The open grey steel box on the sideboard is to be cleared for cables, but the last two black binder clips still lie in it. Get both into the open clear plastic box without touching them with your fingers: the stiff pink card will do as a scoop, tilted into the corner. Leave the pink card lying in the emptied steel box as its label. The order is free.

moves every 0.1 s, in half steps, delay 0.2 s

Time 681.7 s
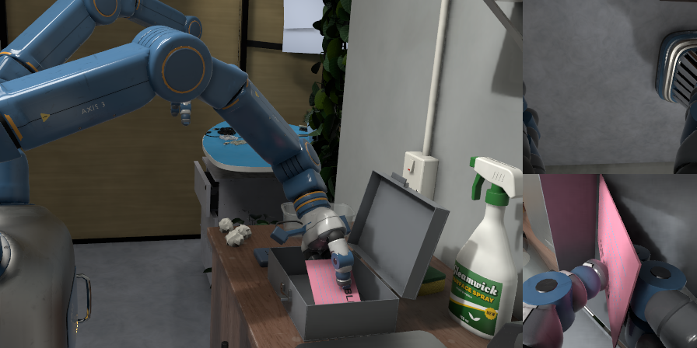C515 R538598457534572439479569570000t500489616i515509620m485509620e470515450 L452560618500600500524500403115t500572616i515429617m485429617e411493553

R499492503507500502500t500499500i500503498m500502497
R501492502511500502500i500503500m500500499
R500492500521500505500t500499500i500503497m500504499
R499490503528500507500t500497500i500505498m500504498
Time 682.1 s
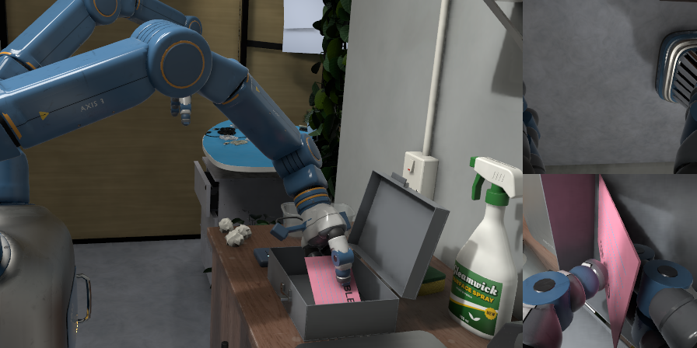C515 R538596458533575442479565573000t500487616i515510620m485510619e470513449 L452560618500600500524500403115t500572616i515429617m485429617e411493553

R497494514528500507500t500490500i500509498m500511499
R493504528528500507500t500497500i500503499m500503498
R491522529528500507500t500493500i500507500m500508500
R493534522528500507500t500498500i500503500m500503500
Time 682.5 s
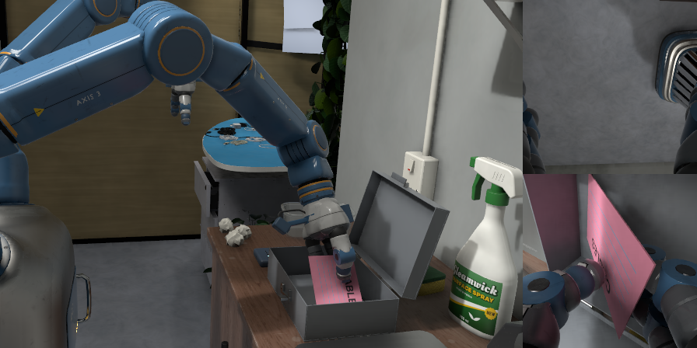C515 R537595460529586458476549584009t500483616i515515617m485515617e471508442 L451559618500600500524500403115t500572616i515429617m485429617e411493553

R495538517526500508500t500492500i500508500m500508500
R497532514525500506500t500497500i500503500m500503500
R492522526525500506500t500493500i500508500m500508500
R488504538525500506500t500497500i500503500m500503500
